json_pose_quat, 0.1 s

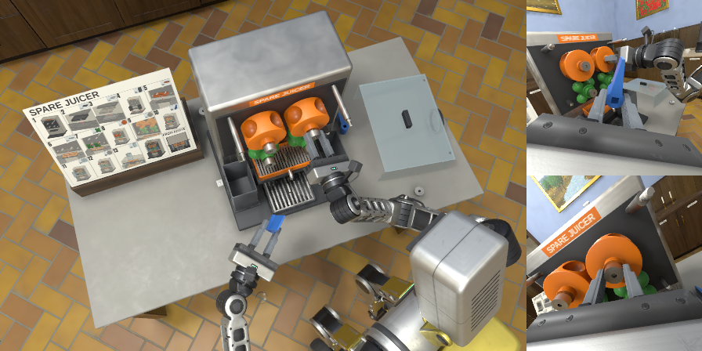R 535 -111 385, 92 -38 -1, -36 -87 -34, 31. L 436 132 350, 36 -93 0, -86 -33 -38, 26. Base. Camera 273 300 1430, 25 -22 -95, -67 -75 0
{"right": {"position": [0.535, -0.111, 0.385], "rotation": [0.016, 0.663, -0.256, 0.703], "gripper": 0.031}, "left": {"position": [0.436, 0.132, 0.350], "rotation": [0.281, 0.494, -0.506, 0.649], "gripper": 0.026}, "base": [0.000, 0.000, 0.000]}

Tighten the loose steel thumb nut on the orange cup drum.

{"right": {"rotation": [-0.163, 0.577, -0.412, 0.686], "gripper": 0.000}, "left": {"gripper": 0.001}}
